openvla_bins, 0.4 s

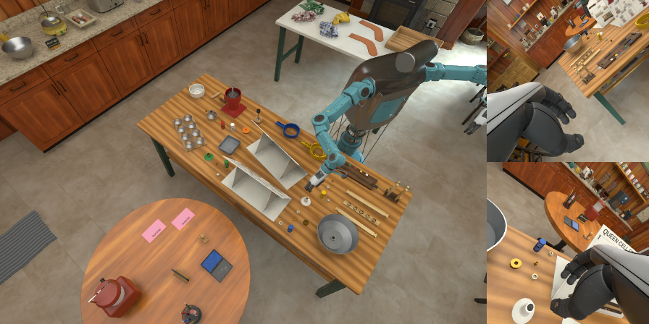R 390 143 1484, 0 54 84, -88 41 -26, 36, tips 15 21 124, 24 72 125, 6 72 125. L 1294 -187 1528, 0 53 84, 64 -65 41, 28, tips 15 -26 124, 24 -68 125, 6 -68 125. Base. Camera 1527, 0 -54 -84

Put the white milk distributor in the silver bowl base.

126 160 183 129 128 125 96 128 128 128 128 128 128 128 128 128 128 128 128 128 128 128 73 128 128 128 128 128 128 128 128 128 128 128 128
